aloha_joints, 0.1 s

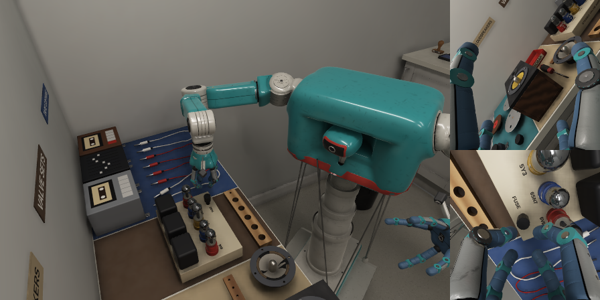R joints 67 65 -47 107 88 -103 147, 460 -296 149, 4 -2 -100, -6 -100 1, 29, tips 0 -21 123, 22 0 123, 0 21 123, -22 0 124. L joints -11 39 16 143 -98 43 -120, 376 256 197, 72 -69 -7, -69 -71 -11, 126, tips 0 73 123, 73 0 123, 0 -73 123, -73 0 123. Torso joints 382. Base. Camera 942 219 783, -61 -53 -59, -63 77 -5
[-0.192, 0.676, 0.271, 2.499, -1.713, 0.747, -2.097, 1.00, 0.000, 0.073, 0.123, 0.073, 0.000, 0.123, 0.000, -0.073, 0.123, -0.073, 0.000, 0.123, 1.174, 1.128, -0.820, 1.859, 1.534, -1.791, 2.571, 0.23, 0.000, -0.021, 0.123, 0.022, 0.000, 0.123, 0.000, 0.021, 0.123, -0.022, 0.000, 0.124, 0.382, 0.000, 0.000, 0.000]

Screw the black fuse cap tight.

[-0.192, 0.676, 0.271, 2.499, -1.713, 0.747, -2.097, 1.00, 0.000, 0.073, 0.123, 0.073, 0.000, 0.123, 0.000, -0.073, 0.123, -0.073, 0.000, 0.123, 1.184, 1.130, -0.815, 1.857, 1.544, -1.800, 2.520, 0.24, 0.000, -0.022, 0.123, 0.022, 0.000, 0.123, 0.000, 0.022, 0.123, -0.023, 0.000, 0.124, 0.382, 0.000, 0.000, 0.000]
